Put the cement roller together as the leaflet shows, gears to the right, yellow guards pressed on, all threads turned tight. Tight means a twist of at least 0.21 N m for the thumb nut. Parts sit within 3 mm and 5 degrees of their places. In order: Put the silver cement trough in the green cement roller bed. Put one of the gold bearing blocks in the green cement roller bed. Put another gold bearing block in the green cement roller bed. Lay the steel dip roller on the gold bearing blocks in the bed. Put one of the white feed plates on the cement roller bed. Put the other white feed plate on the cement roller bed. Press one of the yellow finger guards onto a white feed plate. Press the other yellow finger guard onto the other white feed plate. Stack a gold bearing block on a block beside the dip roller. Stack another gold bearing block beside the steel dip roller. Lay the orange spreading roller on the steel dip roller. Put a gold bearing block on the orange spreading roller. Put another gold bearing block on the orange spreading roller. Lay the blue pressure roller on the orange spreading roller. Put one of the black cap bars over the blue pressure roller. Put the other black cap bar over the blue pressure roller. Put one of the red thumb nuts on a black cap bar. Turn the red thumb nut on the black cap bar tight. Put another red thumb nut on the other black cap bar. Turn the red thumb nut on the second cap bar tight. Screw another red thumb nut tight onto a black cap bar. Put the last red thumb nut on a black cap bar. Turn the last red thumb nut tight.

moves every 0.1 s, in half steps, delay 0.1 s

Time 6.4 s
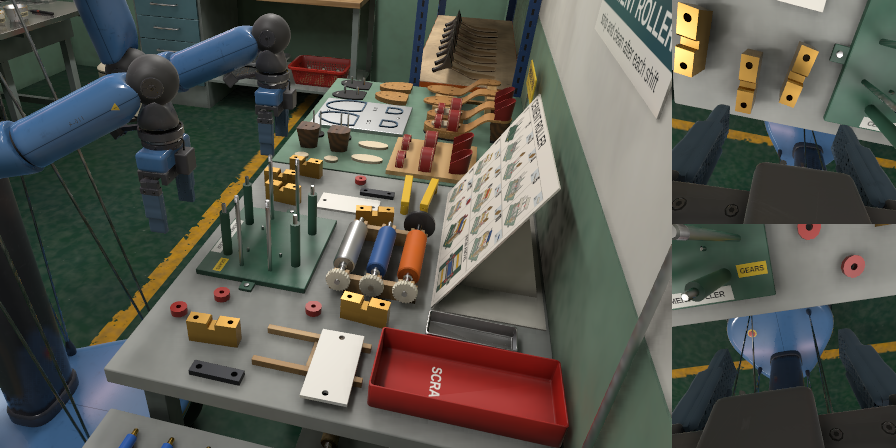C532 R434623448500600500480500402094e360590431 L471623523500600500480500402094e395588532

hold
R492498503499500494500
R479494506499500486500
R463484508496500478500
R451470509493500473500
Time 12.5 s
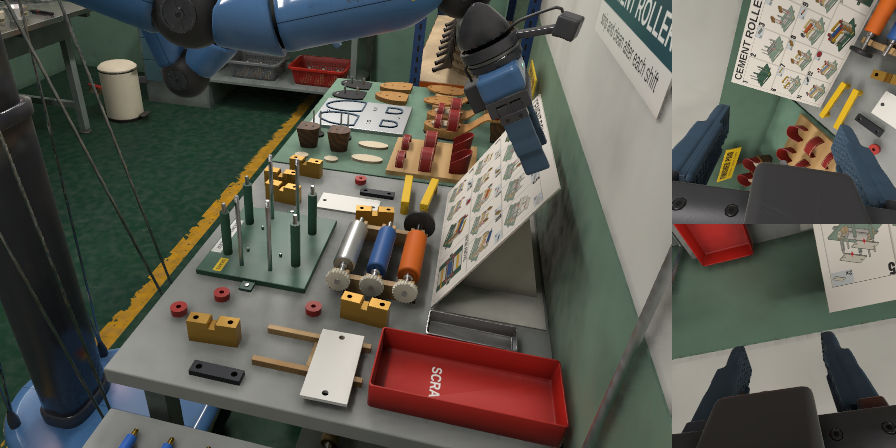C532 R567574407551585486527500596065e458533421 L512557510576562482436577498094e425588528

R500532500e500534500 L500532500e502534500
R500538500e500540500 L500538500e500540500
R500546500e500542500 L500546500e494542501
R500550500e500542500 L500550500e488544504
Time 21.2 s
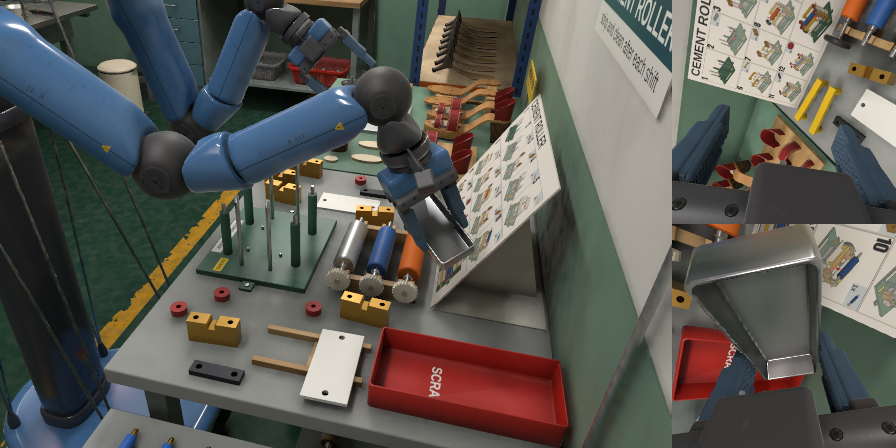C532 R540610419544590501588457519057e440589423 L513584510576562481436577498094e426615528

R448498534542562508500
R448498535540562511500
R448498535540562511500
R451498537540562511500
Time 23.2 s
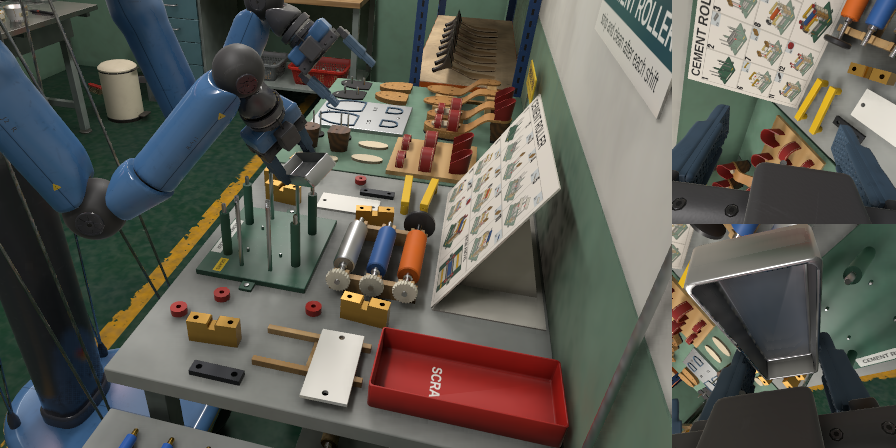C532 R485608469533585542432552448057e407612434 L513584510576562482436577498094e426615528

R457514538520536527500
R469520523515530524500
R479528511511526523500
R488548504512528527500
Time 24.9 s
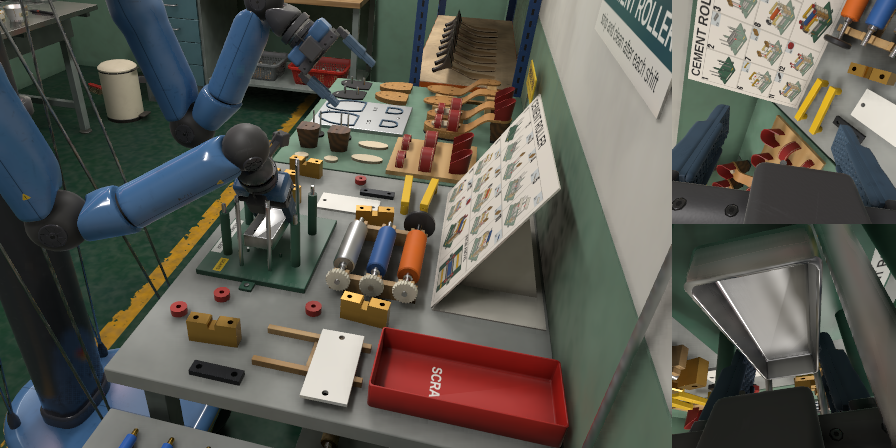C532 R475640478513585551403500524057e393617432 L513584510576562482436577498094e426615528

R498538498
R498532500
R500518500
hold
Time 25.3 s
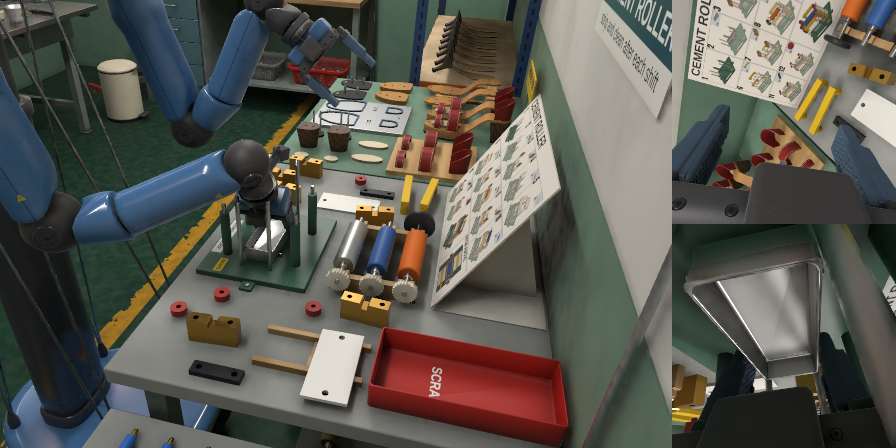C532 R475648478513585551403500524057e391617431 L512584510576562482436577498094e426615528

hold
hold
R500500500500500500500
hold
hold
hold
R500498500
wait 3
R500498500500500500510 L500502500
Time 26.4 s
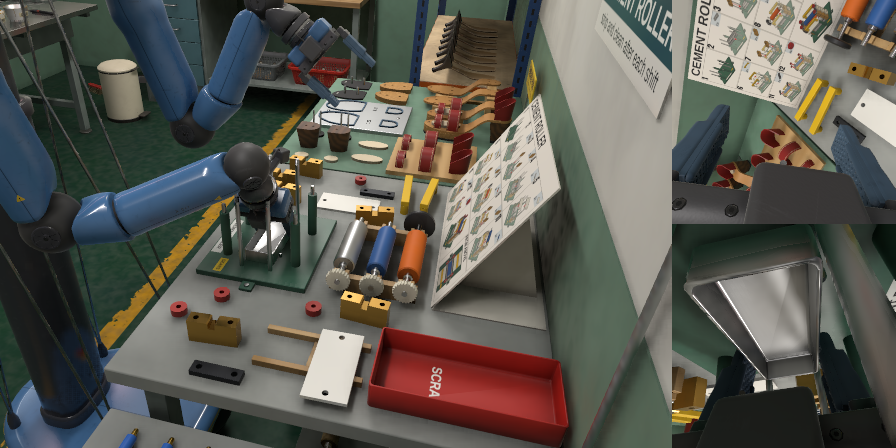C532 R475648478513585552403500524057e391617431 L513584510576562482436577498094e426615528

R500500500500500500508 L503518495495504509500
L509536489490506518500
L514552484487508524500
L515564480484512531500
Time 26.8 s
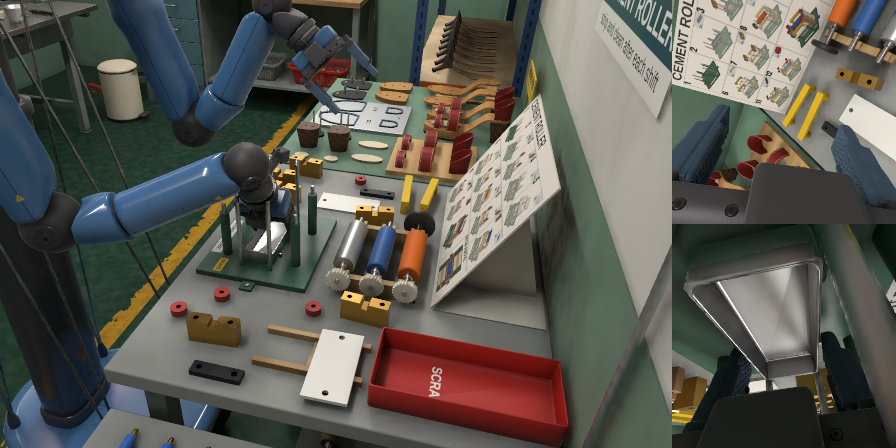C532 R475648478513585552403500524065e391617431 L514592508568569474428569496094e427615529

L517570477481514535500
R500496500 L517572475481514535500
R498474500 L517572477481514535500
R498450500500498500527 L515572478481512535500
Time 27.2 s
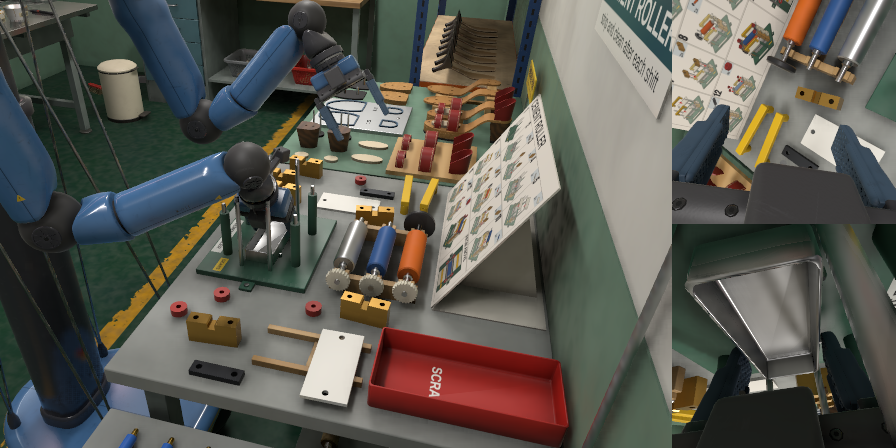C532 R475647478513585552403500524065e391617431 L518606503547578459413550496094e430614530

R502442500499496496500 L515568478480512533500
R505442495497492492500 L515568478478514533500
R510440486499486490500 L517568477478514533500
R521434477500480486500 L517566477480512533500
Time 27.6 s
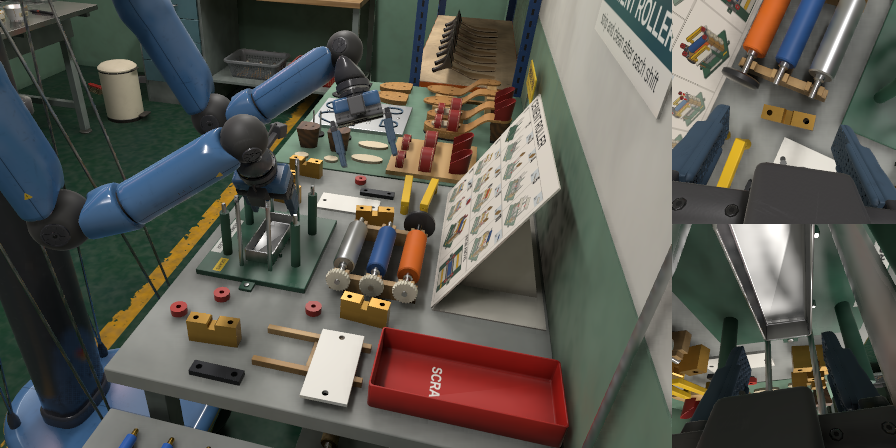C532 R475634477514585551402504520073e395617432 L522622498521579442403524499094e437611532

R539426460499470480500 L515560480482510531500
R553420448498462472500 L512550484483510525500
R560432441500458468500 L509536489488508518500
R560450439497456466500 L505522493493504511500
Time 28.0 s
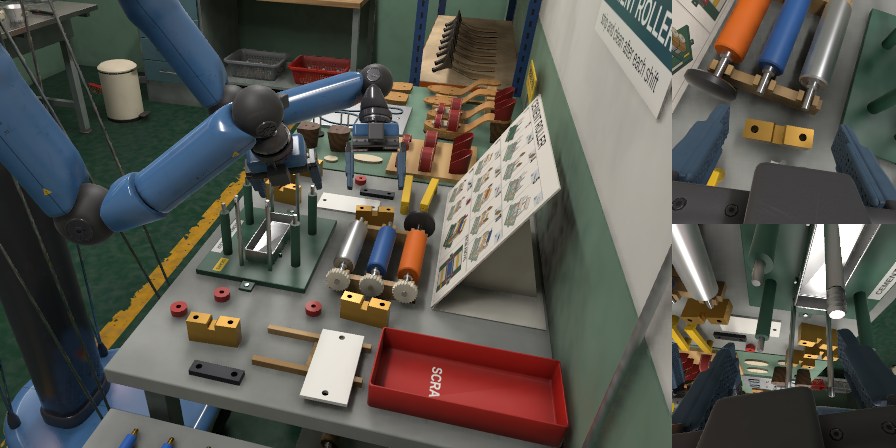C532 R487616466516581556404525491092e410612430 L525635494497572430400502506094e448605533

R549470433495456464500 L501508496497502505500
R536492426495456464500
R529510415493454465500
R527522407491450463500
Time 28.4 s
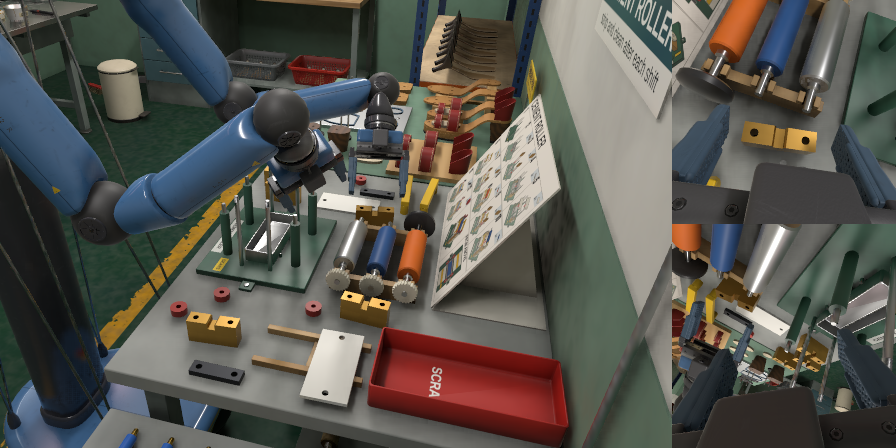C532 R496613452518579559419546463092e416608425 L525636494495570429400500507094e449604533

R525536406491446463500
R523544408489446467500
R520546412488452471500
R515542421488456475500 L500500500
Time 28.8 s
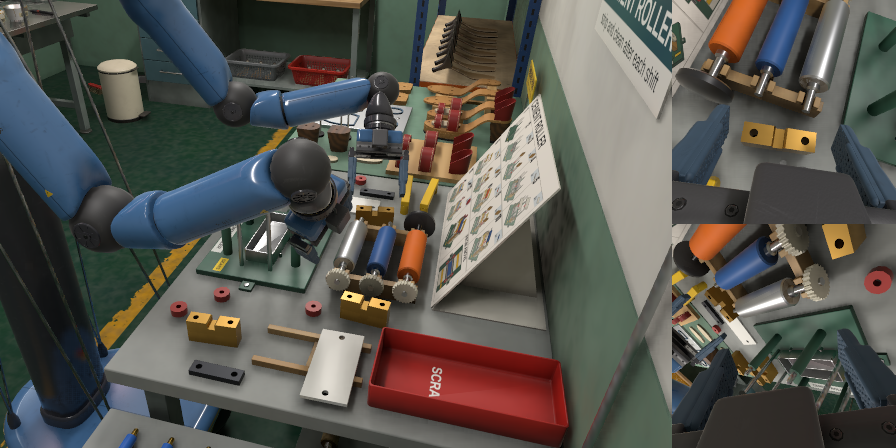C532 R501621431515578560455560434092e420605416 L525636494495570429400500507094e449604533

R508534438491464481500
R504524459494476489500
R503512479497488494500
hold
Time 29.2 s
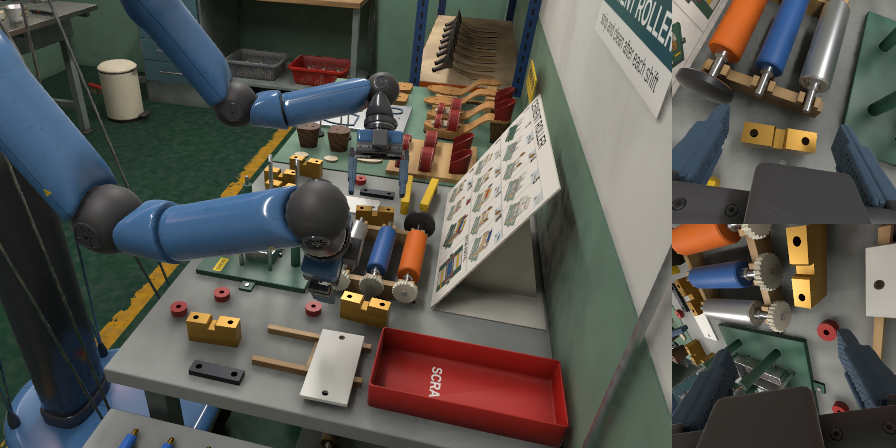C532 R504629419510580560480560423092e424601410 L525636493495570429400500507094e449604533

hold
hold
hold
hold
L498522500
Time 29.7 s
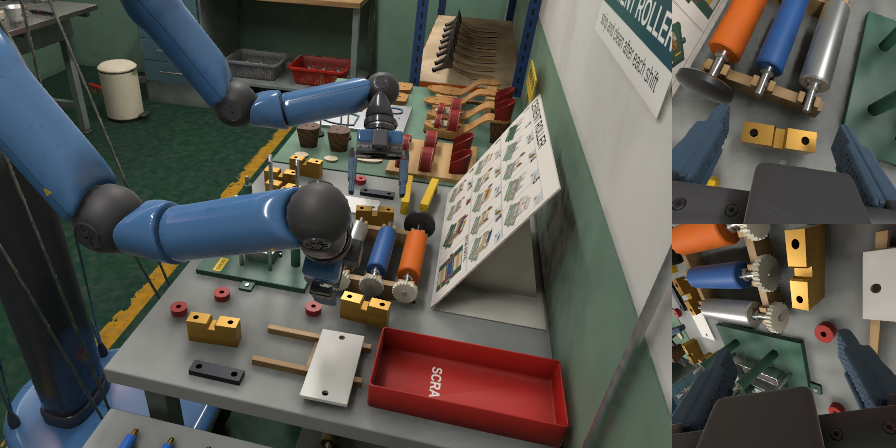C532 R504628419510580560480560423092e424601410 L525636494495570429400500507094e449604533

L498544502
L498552502
R500500500 L498552500
L498544500
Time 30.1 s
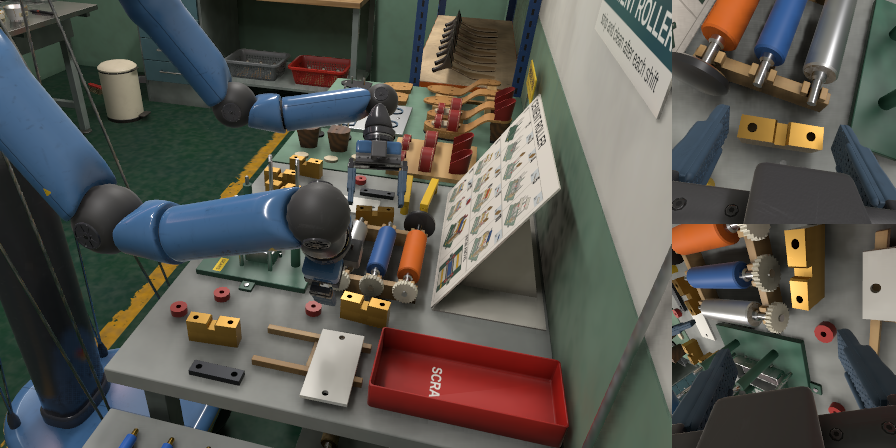C532 R504628419510580560480560423092e424601410 L525645494495570429400500507094e448605533

L500532500
L500516500
hold
hold
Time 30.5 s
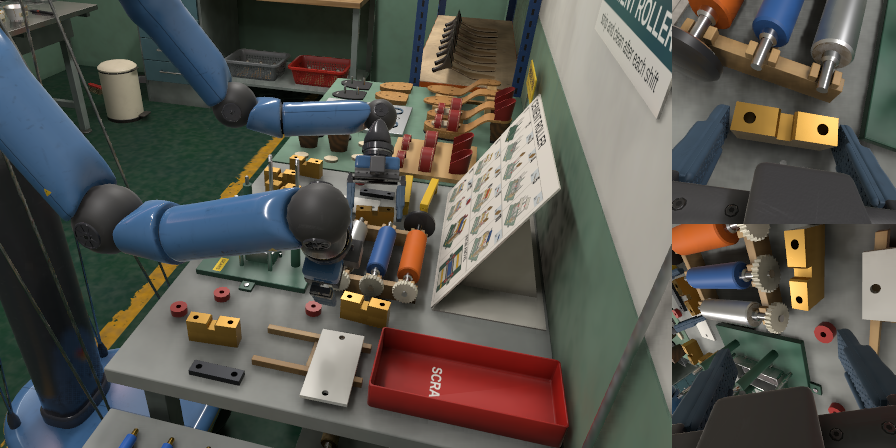C532 R504629419510580560480560423092e424601410 L525651494495570429400500507094e448605533

L500498500500500500472
hold
hold
hold
hold
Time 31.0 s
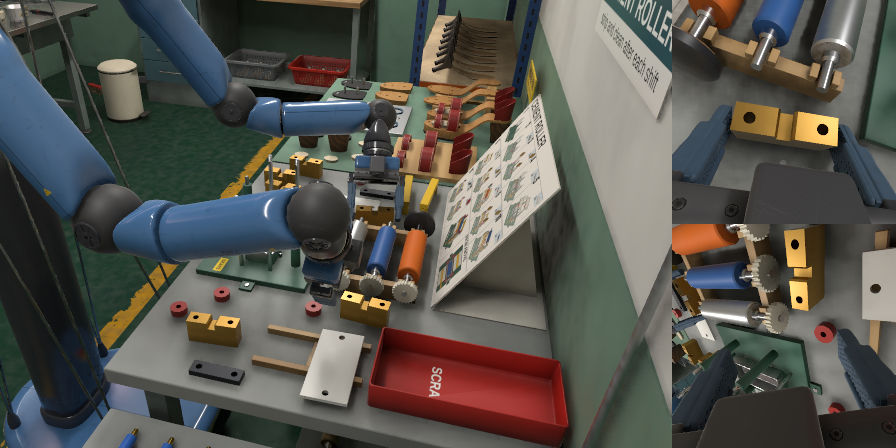C532 R504629419510580560480560423092e424601410 L525651494495570429400500507080e448605533

hold
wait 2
R498496500 L498498500
R498488500e498490500 L498488500e500488500
R500474500e498474500 L500474500e500472500
